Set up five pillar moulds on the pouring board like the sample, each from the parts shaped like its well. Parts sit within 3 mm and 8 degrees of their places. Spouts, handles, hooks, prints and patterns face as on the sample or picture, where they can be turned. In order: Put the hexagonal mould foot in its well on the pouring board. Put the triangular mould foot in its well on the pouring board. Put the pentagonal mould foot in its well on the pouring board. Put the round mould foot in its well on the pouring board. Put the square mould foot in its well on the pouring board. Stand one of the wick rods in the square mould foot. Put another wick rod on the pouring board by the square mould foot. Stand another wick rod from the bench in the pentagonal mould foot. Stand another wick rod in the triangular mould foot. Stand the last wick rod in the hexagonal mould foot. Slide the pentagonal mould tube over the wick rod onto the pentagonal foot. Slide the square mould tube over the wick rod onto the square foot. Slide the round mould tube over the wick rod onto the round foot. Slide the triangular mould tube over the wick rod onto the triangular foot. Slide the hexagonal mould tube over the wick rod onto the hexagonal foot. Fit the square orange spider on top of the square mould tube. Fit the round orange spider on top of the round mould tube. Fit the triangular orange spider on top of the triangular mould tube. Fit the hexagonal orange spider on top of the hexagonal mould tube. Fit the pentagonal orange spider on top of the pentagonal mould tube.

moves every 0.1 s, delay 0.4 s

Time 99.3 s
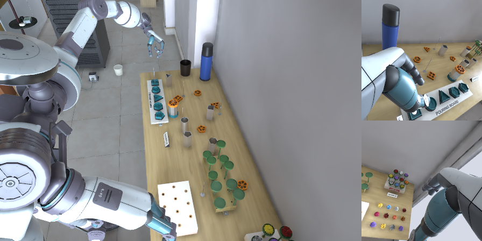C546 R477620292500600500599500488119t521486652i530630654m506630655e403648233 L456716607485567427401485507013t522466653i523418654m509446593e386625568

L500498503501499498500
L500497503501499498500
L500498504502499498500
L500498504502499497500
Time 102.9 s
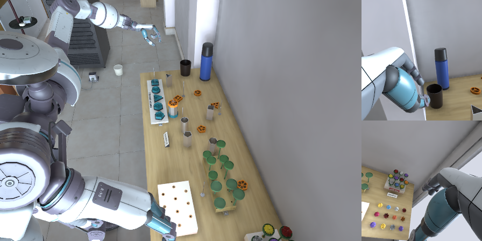C546 R477620292500600500599500488119t521486652i530630654m506630655e403648233 L457709638552580470416543468013t522465653i523418654m509446593e349625570

L504507505503494497500e490510500
L505508504502494497500e491511500
L507509503502494498500e493512501
L508508502502494498500e492513501
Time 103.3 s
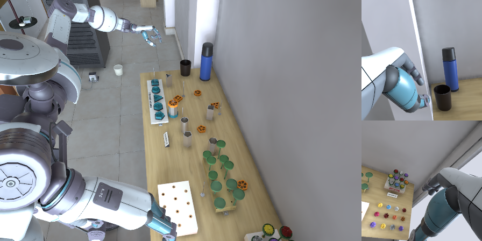C546 R477620292500600500599500488119t521486652i530630654m506630655e403648233 L459712641558578478421548462013t522465653i523418654m509446593e344629570

L508510500502494499500e493513501
L509509499502495499500e494513501
L510509498501495500500e495512501
L511509497501495500500e496512501
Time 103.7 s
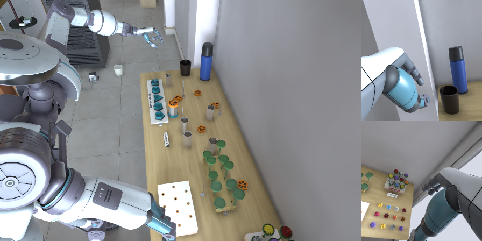C546 R477620292500600500599500488119t521486652i530630654m506630655e403648233 L461715643562577486426552457013t522465653i523418654m509446593e340634570

L511510496501496500500e497511500
L512509495501496501500e498512501
L513508494501496501500e499511501
L514508493501496501500e500511501
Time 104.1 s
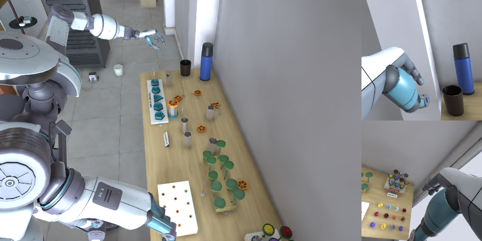C546 R477620292500600500599500488119t521486652i530630654m506630655e403648233 L465719643564577492430554453013t522465653i523418654m509446593e338640571

L515509491501497502500e502513502
L516506491501498502500e501512501
L515506490501498502500e501512501
L516507489500498503500e503510501
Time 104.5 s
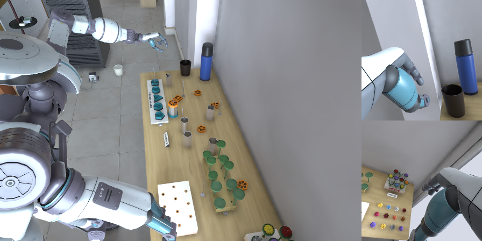C546 R477620292500600500599500488119t521486652i530630654m506630655e403648233 L471723640564577497432554450013t522465653i523418654m509446593e337644571

L517504488500499503500e503509501
L517505486500499503500e504509501
L517503485501499503500
L516504484501500504500
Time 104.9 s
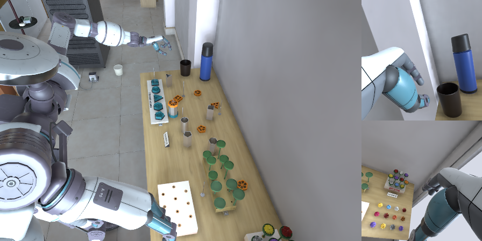C546 R477620292500600500599500488119t521486652i530630654m506630655e403648233 L477726637561579500432552448013t522465653i523418654m509446593e338650572

L517500484500501503500
L516501483500501503500
L517500481500501504500
Re500499500 L516499481501502504500e506507501
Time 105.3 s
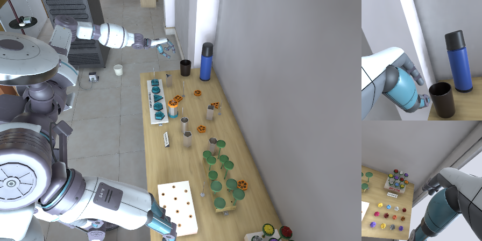C546 R477620292500600500599500488119t521486652i530630654m506630655e403648233 L484728630557582501431549447013t522465653i523418654m509446593e339654572

L515500481501502504500e507506501
L515499479501503504500e508505501
L513500478501503505500e507503500
L512499479501503505500e506503500
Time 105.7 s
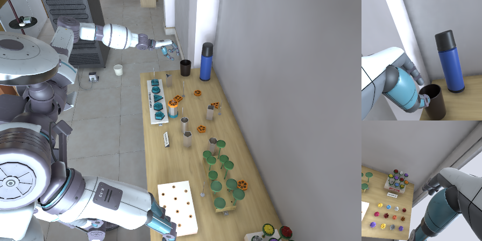C546 R477620292500600500599500488119t521486652i530630654m506630655e403648233 L491728623553585500427545449013t522465653i523418654m509446593e342656573

L511498479501504505500e506503501
Re497498499 L510498478500504505500e506503501
L509497478500504505500e506502501
L510498476501505505500
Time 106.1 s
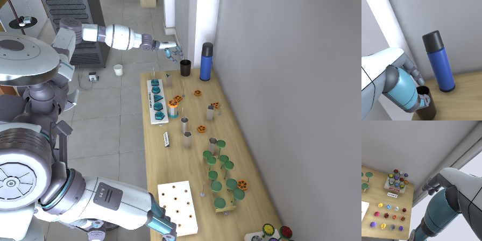C546 R477620292500600500599500488119t521486652i530630654m506630655e403648233 L497728615547588499422541452013t522465653i523418654m509446593e345658573

L508503476501505506500
L507496479501505505500
L506496479501505505500
L505495480501505505500
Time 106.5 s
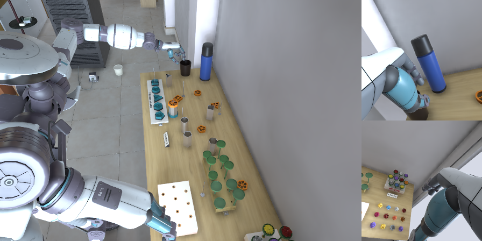C546 R477620292500600500599500488119t521486652i530630654m506630655e403648233 L501727606541591498417536457013t522465653i523418654m509446593e347658573

L504495480501505504500
L503495481502506504500
L503495482502506504500
L503495482501505504500
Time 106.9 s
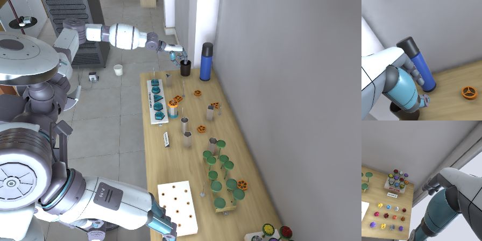C546 R477620292500600500599500488119t521486652i530630654m506630655e403648233 L503726597534594497412531464013t522465653i523418654m509446593e350658574

L502495483501505504500
L501495484501505504500
L501494484501505504500
L500495485501505504500
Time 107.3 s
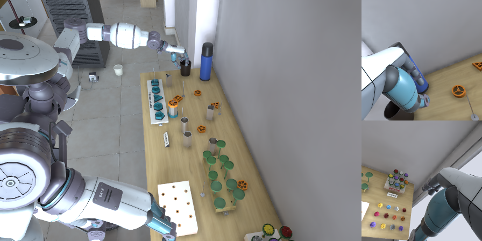C546 R477620292500600500599500488119t521486652i530630654m506630655e403648233 L504724589528596497408526472013t522465653i523418654m509446593e352658574

L500495486501505504500
L500495487501504503500
L500495487502504503500
L499496488502504503500
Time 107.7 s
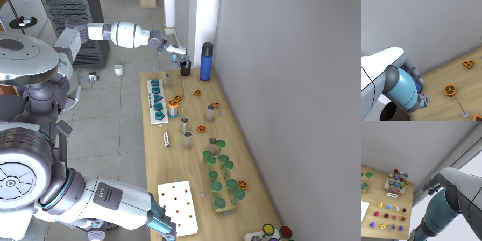C546 R477620292500600500599500488119t521486652i530630654m506630655e403648233 L504721582522597497404521479013t522465653i523418654m509446593e354657574

L499495490501504503500
L498495491501504502500e502496500
L498496491501504502500e502495500
Re501501500 L498496492501503502500e502495500
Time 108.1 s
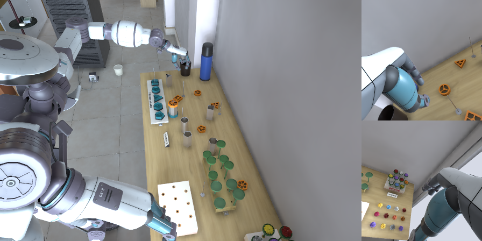C546 R477620292500600500599500488119t521486652i530630654m506630655e403648233 L504720576517598498402517486013t522465653i523418654m509446593e355657574

L498499492500503502500
L499493492501503502500
L500487491501504501500
L497493491501503502500
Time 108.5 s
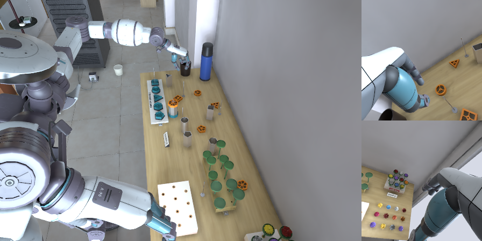C546 R477620292500600500599500488119t521486652i530630654m506630655e402647232 L503718572514599499401514492013t522465653i523418654m509446593e356655574

L497495493501503502500
L499497495
L500499497500501501500
L500499498500501501500
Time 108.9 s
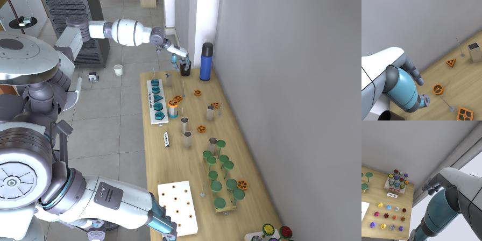C546 R477620292500600500599500488119t521486652i530630654m506630655e403648233 L503717570512599499401512495013t522465653i523418654m509446593e356655574

hold
hold
hold
L501502499500497500500t500499500i500501500
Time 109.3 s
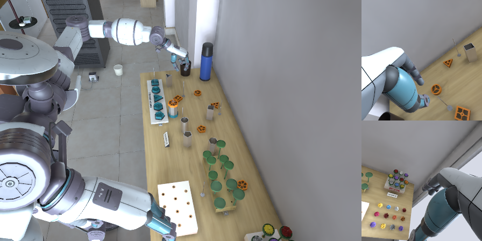C546 R477620292500600500599500488119t521486652i530630654m506630655e403648233 L502716568510599500401510497013t522465653i523418654m509446593e356655574

L503506499500494500500t500498500i500502500m500500499
L504514498500490500500t499500500i500500501m499500500
L505522498500487500500t500499500i500501500
L505527498500486500500t500496499i500504499m500500498
L506527498501487500500t500500501i500501500m500500501e512500499
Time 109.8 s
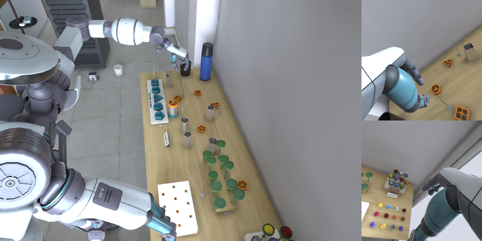C546 R477620292500600500599500488119t521486652i530630654m506630655e403648233 L502716568510599500401510496013t522465653i523418654m509446593e357654574

L505524498501490500500t500501500e512501499
L503520498500493500500
L501511500
hold
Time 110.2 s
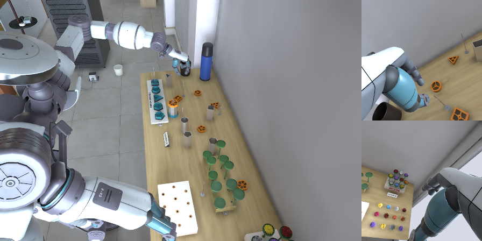C546 R477620292500600500599500488119t521486652i530630654m506630655e403648233 L504724567510600501403510479010t522464653i523420655m508446592e360654574

hold
hold
L500505499
L501512499
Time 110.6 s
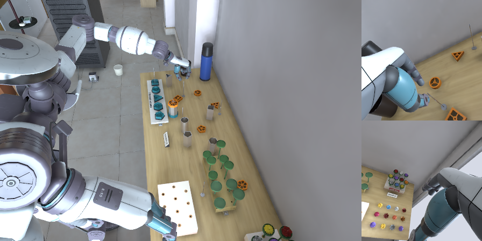C546 R477620292500600500599500488119t521486652i530630654m506630655e403648233 L505732567509600503405510469011t521464653i523420655m508446593e364654574

L501516500
L500517501
L499518501
L499519500
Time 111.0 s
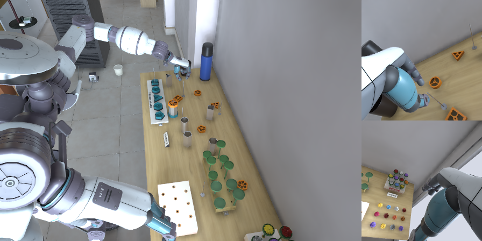C546 R477620292500600500599500488119t521486652i530630654m506630655e403648233 L505733567509600503405510469011t521464653i523420655m508446593e364654574

L500516500
L500513500
L500507500
hold
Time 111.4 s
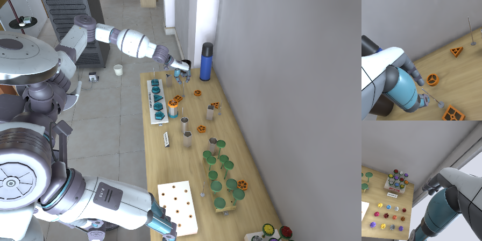C546 R477620292500600500599500488119t521486652i530630654m506630655e403648233 L505740567509600503405510469011t521465653i523420655m508446593e366654574

hold
L500500500
Lt500499500i500503500
L500501500t500496500i500504500
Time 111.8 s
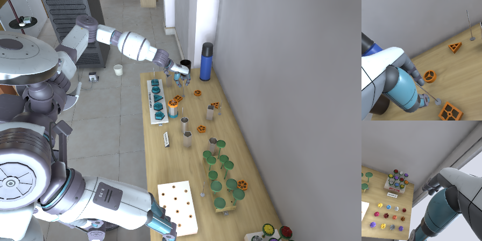C546 R477620292500600500599500488119t521486652i530630654m506630655e403648233 L505746567509600503405510469011t521465653i523420655m508446593e368655574

L500502500i500506500
Lt500496500i501506500
Lt500497500i501506500
Lt500497500i501506500
Lt500497500i501506500
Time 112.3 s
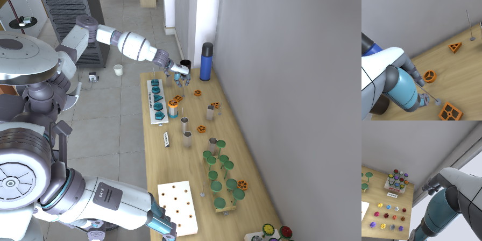C546 R477620292500600500599500488119t521486652i530630654m506630655e403648233 L505746567509600503405510469008t522462653i523423655m508446593e368655574

Lt500496501i501506500
hold
Lt500495500
Lt500494499
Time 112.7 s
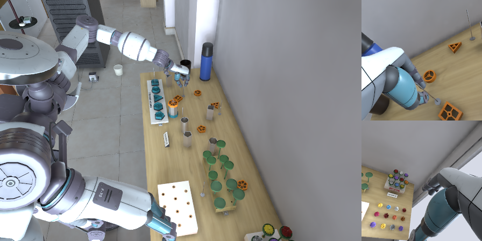C546 R477620292500600500599500488119t521486652i530630654m506630655e403648233 L505746567509600503405510469000t522458653i524430655m508446593e368655574

L500496500t500497499i500504499
L500490500t500495498i501508497m500500497
L500485500i501508498m501501496
L500484500t500494498
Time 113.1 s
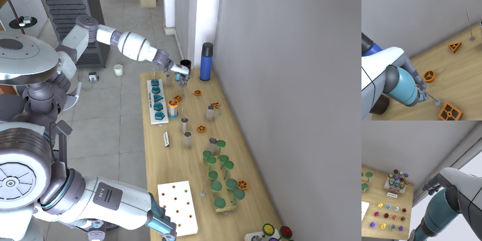C546 R477620292500600500599500488119t521486652i530630654m506630655e403648233 L505746567509600503405510469000t522455654i525434656m508446593e368655574

L500488500m500500496
Lt501494499m500500496
hold
Lm500500497
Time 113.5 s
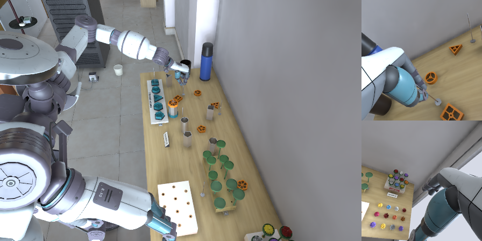C546 R477620292500600500599500488119t521486652i530630654m506630655e403648233 L505742567509600503405510469000t521454653i525435655m509446590e367655574

L500500500
L497495501
L493489501m500499498
L485486503
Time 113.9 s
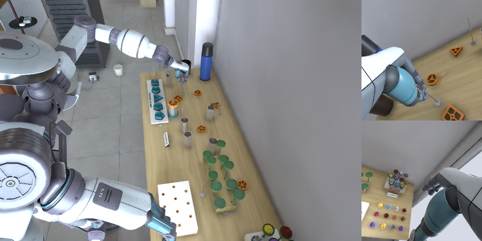C546 R477620292500600500599500488119t521486652i530630654m506630655e403648233 L505740567509600503405510469000t521454654i525435655m509446586e366655574

L477486505
L468488508
L461490508500499501500
L455491509
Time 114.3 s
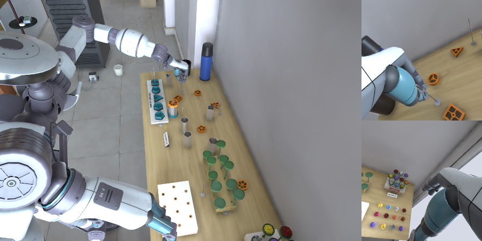C546 R477620292500600500599500488119t521486652i530630654m506630655e403648233 L503737567509600503405510469000t521454654i525435655m509446583e363655574

L451493510500500501500
L449495511e446516487
L450497511e447518484
L455501510500500501500e454516484
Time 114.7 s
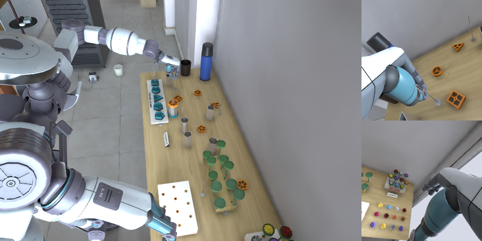C546 R477620292500600500599500488119t521486652i530630654m506630655e403648233 L489732570509600503406510468000t521454654i525435655m509445583e349659574

L462506508
L474513506
L485517503
L494517502
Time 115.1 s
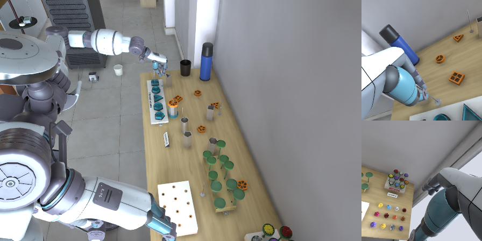C546 R477620292500600500599500488119t521486652i530630654m506630655e403648233 L468730575509600504406510469000t521454654i525435655m509445583e326666568

L498513501
L500507500
hold
hold
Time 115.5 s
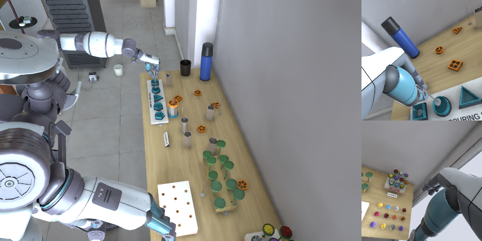C546 R477620292500600500599500488119t521486652i530630654m506630655e402648232 L458735577508600504405509469000t521454654i525435655m509445583e315669563

hold
L500501500500500501500
L501502501499500501500
L501503501
